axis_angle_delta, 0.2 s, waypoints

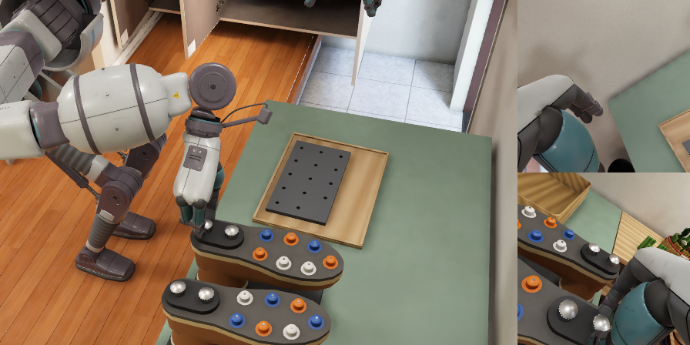R 622 -615 196, 0 0 -100, -9 -100 0, 11, tips 22 34 153, 24 76 155, 9 56 79. L 760 -24 346, 0 0 -100, -100 0 0, 119, tips 22 14 152, 30 -130 154, 6 -130 154. Base. Camera 922 -1332 1052, -19 70 -69, 97 26 0

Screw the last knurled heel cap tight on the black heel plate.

right position: 0.0 0.1 0.1; rotation: 0.00 0.00 1.00 3.0; gripper: 1.1; thumb: 0.0 0.0 0.0; index: 0.0 -0.1 0.0; middle: 0.0 0.0 0.0
left position: 0.0 0.0 0.0
base: 0.0 0.0 0.0
